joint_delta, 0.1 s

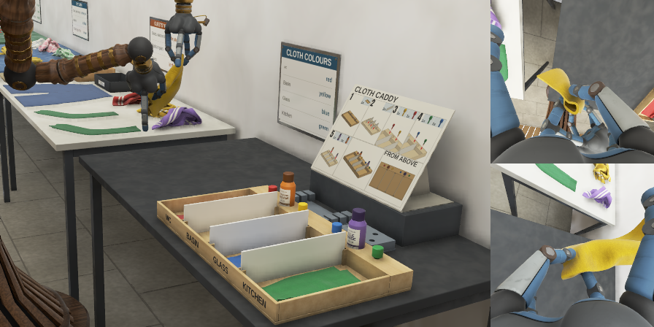R joints -90 44 105 129 5 -109 6, 558 25 1057, 34 65 -68, 89 -46 0, 0, tips 0 -3 174, 141 0 160, 0 16 178, -139 0 161. L joints 23 111 -116 94 -69 64 31, 708 64 1168, 0 0 -100, 86 -51 0, 0, tips 0 4 175, 140 0 161, -1 -15 178, -139 0 161. Torso joints 501. Base. Camera -271 -2202 1521, 46 84 -29, 88 -48 3

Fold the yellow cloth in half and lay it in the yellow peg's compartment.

R495486452515433471523500t500507495i500500500m500489494r499500499 L511499497515493491524500t500493495i501500499m501513493r499500499 B500500500
